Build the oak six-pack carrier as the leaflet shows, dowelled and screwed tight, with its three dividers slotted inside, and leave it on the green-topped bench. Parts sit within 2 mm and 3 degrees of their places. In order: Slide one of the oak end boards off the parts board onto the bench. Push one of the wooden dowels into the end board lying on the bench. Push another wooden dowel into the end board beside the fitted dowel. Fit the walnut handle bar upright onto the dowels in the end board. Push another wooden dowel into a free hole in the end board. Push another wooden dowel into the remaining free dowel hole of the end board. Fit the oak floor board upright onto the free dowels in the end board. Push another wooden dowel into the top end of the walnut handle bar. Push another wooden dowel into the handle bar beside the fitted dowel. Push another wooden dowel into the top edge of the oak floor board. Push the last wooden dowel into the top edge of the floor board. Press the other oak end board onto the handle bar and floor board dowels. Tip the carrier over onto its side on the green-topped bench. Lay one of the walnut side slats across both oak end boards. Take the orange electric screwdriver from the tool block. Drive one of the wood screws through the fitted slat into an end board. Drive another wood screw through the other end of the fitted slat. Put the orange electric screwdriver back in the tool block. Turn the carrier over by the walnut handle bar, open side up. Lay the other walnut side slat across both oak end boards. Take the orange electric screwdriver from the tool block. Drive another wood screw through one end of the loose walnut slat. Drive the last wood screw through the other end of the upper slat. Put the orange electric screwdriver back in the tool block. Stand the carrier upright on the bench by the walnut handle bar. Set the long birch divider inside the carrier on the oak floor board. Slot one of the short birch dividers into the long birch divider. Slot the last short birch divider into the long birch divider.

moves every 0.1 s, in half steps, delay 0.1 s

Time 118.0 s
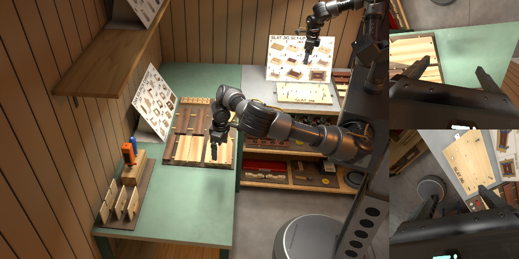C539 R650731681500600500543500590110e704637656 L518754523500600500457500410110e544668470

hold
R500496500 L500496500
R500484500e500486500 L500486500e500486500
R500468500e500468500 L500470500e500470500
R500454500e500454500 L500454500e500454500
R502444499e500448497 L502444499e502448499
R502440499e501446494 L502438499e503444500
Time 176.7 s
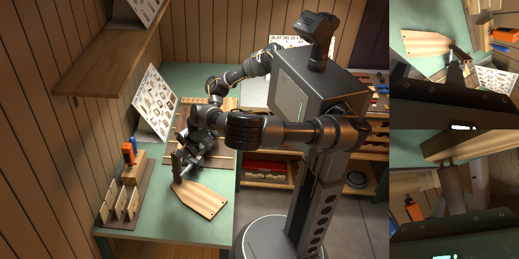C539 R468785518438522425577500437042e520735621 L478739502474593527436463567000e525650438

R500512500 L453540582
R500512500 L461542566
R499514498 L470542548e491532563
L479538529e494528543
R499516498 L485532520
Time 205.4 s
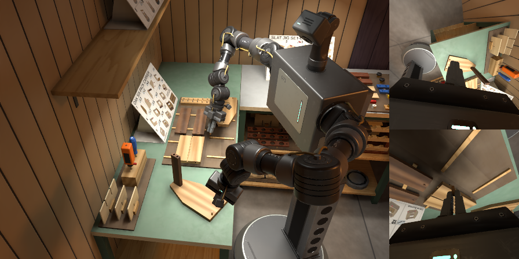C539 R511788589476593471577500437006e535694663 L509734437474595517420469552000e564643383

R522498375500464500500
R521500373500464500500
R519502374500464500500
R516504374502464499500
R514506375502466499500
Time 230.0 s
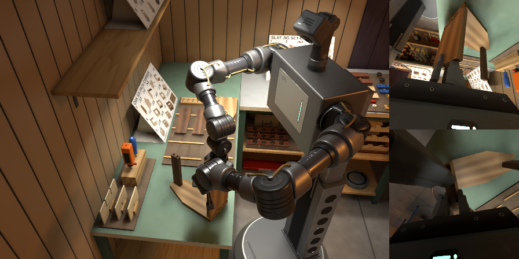C539 R514761482500600500423500563018e497667535 L506752474510578561401499517000e544671394

R501530502 L497534500
R501530502 L497538500
R501532502 L499540498
R501532502 L500544500
R502532503 L498546501
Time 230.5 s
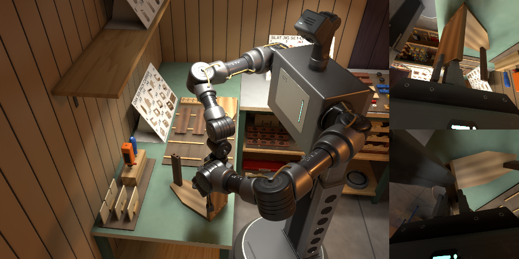C539 R514763482500600500423500563018e497669535 L506754474510578562401498517000e544673394

R502530503 L498546501
R502530503 L498548501
L498548501495500496500
R502530503
hold
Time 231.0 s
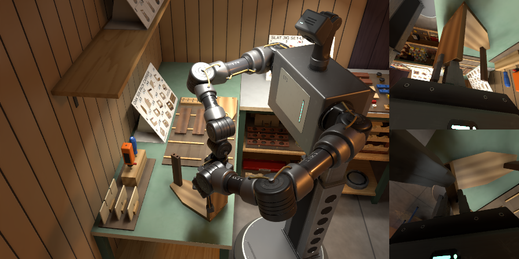C539 R514763482500600499423500563018e497669535 L506754474510577563402498517000e544673394

hold
R502532503
hold
hold
R501532502
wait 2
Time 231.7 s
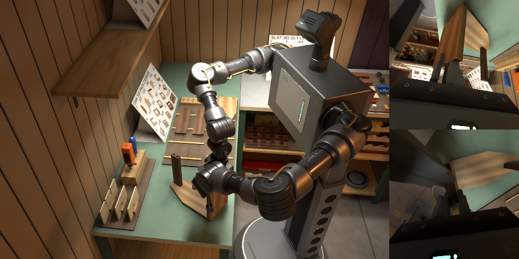C539 R515764482500600499423500563017e497670535 L506754474510577563402499518000e544673394

R490504497499500498500 L489506498500500500510
R490504497 L490506497500500500505
hold
hold
L500506500
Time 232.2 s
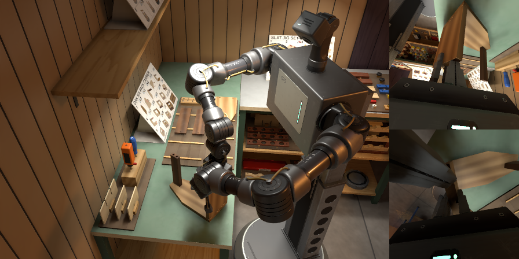C539 R513764482500600499423501564018e497669536 L505754473510577563402499518000e544674394

R498502501
L499496491
R500504500500498500514 L497484482
L495472462
L494466446498502501500
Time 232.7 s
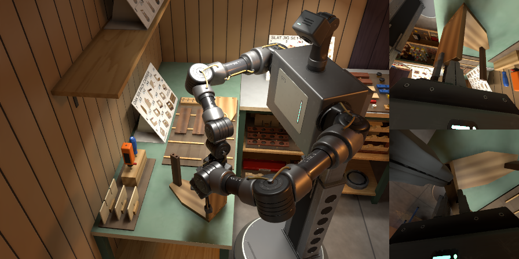C539 R513764482500600499423501564022e497669535 L504751470510577563402499518000e546671392

L496464432491504509500
R500500500 L500464427484508516500
R500488500 L506468435476512522500e528438480
R501470502 L510474444471514525500e524438488
R499448506 L511480453471514528500
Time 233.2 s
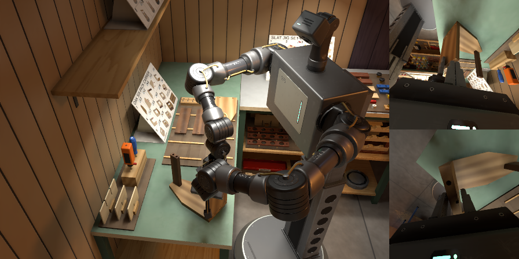C539 R513762482500600499423501563032e497668536 L505743454503586551404489525000e552659387

R496434512502498499488 L512480455471514528500
R486442542503490500500 L512480455471514528500
R473462576506480501500e482440557 L511480453471514528500
R462482605507474503500e475442579 L509480454471514528500
R455492617507470503500e475456586 L509478457471514528500
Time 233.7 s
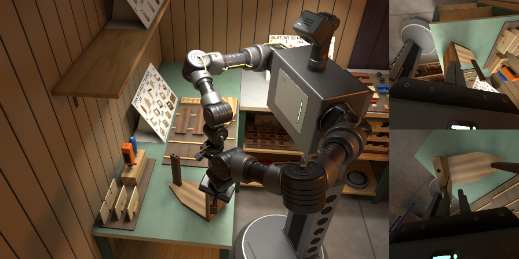C539 R510751491499600501417499556020e494659542 L507739444488594532411476539000e558651384

R456498622507470503500e474474594 L508480463473514524500
R455498620508470501500 L507484468478512521500
R455498620508470501500 L504490478485508513500
R457500619508468501500
R459502619507468503500 L499500498498500501500
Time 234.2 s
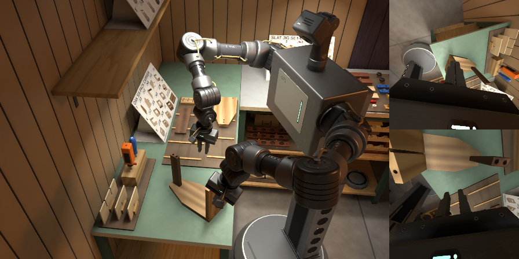C539 R498750523496600506405494531020e488651570 L509735436474595516420469552000e564645382

R460502621507468503500e497490600 L500500503
R467506623507468503500e503490601
R474510623510466503500
R482516623510464503500e508516605
R486520622510464503500
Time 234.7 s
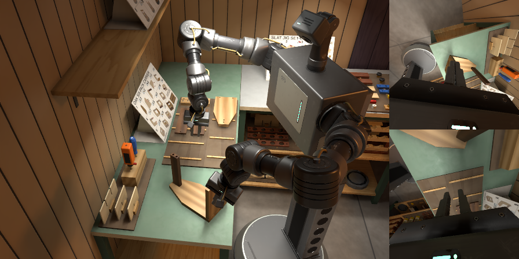C539 R490752552491599510400491503020e488650595 L509734437474595516420469552000e564645382

R492526623510464503500
R497528624508462504500
R503532623508462504500
R509534621508462504500
R511536620510460503500e551534611
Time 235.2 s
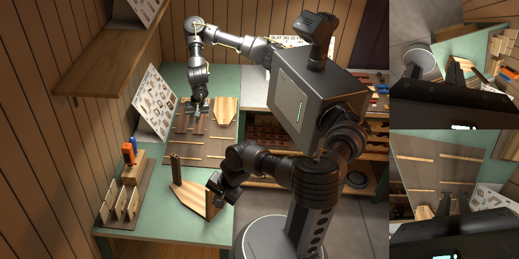C539 R490758579485598513404489474020e493655617 L509735437474595516420469552000e564645382

R513536618510460503500e565540616
R511536617510462503500e580552624
R511536620510462503500e601564629
R511536620508462504500e620560626
R512540621508460504500e638556616
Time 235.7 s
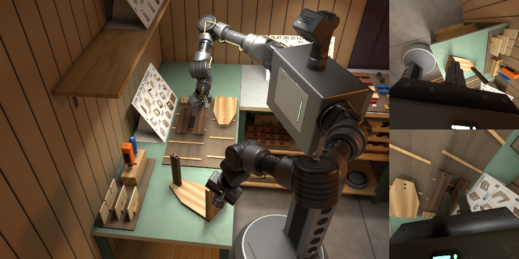C539 R492768610478597514419490442020e516670653 L509735437474595516420469552000e564645382

R513534618508460504500e646546600
R511534620511460505500
R511536620511460505500
R510536618508460504500
R510536618508460504500
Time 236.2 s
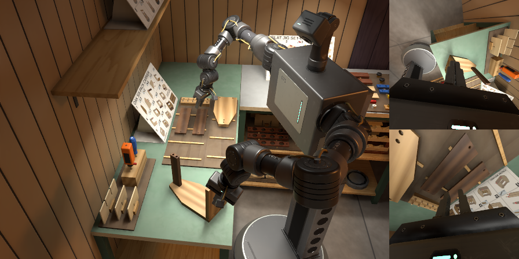C539 R495776639471595512442493419020e549677671 L509735437474595516420469552000e564645382

R510536618508460504500
R510536618508460504500
R509536616506460505500
R509536614506462505500
R510536611508464504500e504488502
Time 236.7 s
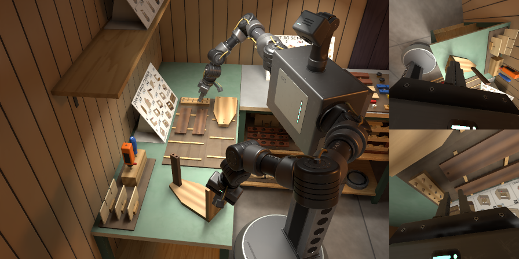C539 R498784665466594508469497405020e564677675 L509734437474595516420469552000e564645382

R509538599507470503500e476490497
R508542587504480502500e461494493
R506538567501490502500e458504493
R505530548501496502500e464508494
R504520527
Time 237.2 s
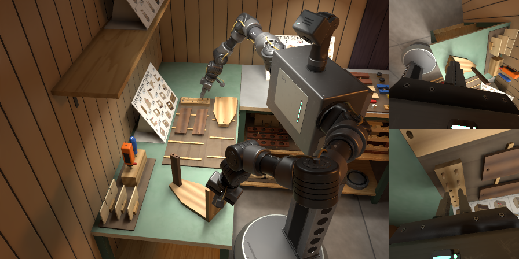C539 R500794687463593505486500401020e558676674 L509735437474595516420469552000e564645382

hold
hold
R499498498500500500500
hold
R500500500
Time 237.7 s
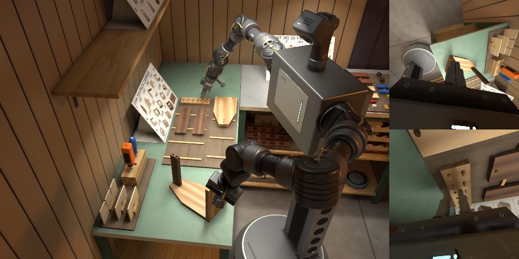C539 R500795689463593505487500401020e557676674 L509735437474595516420469552000e564645382

hold
hold
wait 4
R500502500
hold
hold
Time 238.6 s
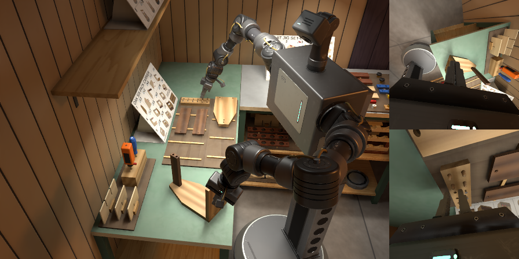C539 R500795689463593505487500401020e557676674 L509735437474595516420469552000e564645382

hold
R500508500
R502518499
R502524499
R502524499
hold
